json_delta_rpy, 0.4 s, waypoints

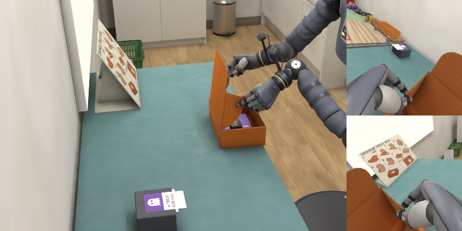R 533 -111 176, 75 33 -57, 40 -92 0, 0, tips 17 40 124, 16 54 126, 6 45 63, -10 43 56, -22 42 51. L 527 113 175, 77 -29 -57, -36 -93 0, 0, tips 17 -38 124, 16 -53 126, 6 -45 62, -10 -43 56, -22 -42 51. Base. Camera 842 1507 952, -5 -87 -50, -100 8 -4

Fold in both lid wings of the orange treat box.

{"right": {"position": {"x": -27.4, "y": 5.1, "z": -30.2}, "rotation": {"roll": 2.5, "pitch": -5.0, "yaw": 0.6}, "thumb": {"thumb_x": 1.5, "thumb_y": 13.0, "thumb_z": -4.8}, "index": {"index_x": 3.2, "index_y": -15.6, "index_z": -5.9}, "middle": {"middle_x": 0.0, "middle_y": 0.0, "middle_z": -0.1}, "ring": {"ring_x": -0.1, "ring_y": 0.3, "ring_z": -0.3}, "little": {"little_x": 0.4, "little_y": 0.0, "little_z": 0.0}}, "left": {"position": {"x": -26.6, "y": -5.4, "z": -30.4}, "rotation": {"roll": -1.9, "pitch": -5.2, "yaw": -0.2}, "thumb": {"thumb_x": 0.2, "thumb_y": -13.6, "thumb_z": -4.9}, "index": {"index_x": 2.4, "index_y": 14.3, "index_z": -5.9}, "middle": {"middle_x": 0.0, "middle_y": 0.0, "middle_z": -0.1}, "ring": {"ring_x": -0.2, "ring_y": -0.2, "ring_z": -0.3}, "little": {"little_x": 0.7, "little_y": 0.8, "little_z": 0.6}}, "base": {"forward": 0.1, "left": 0.0, "turn_left": 0.0}}
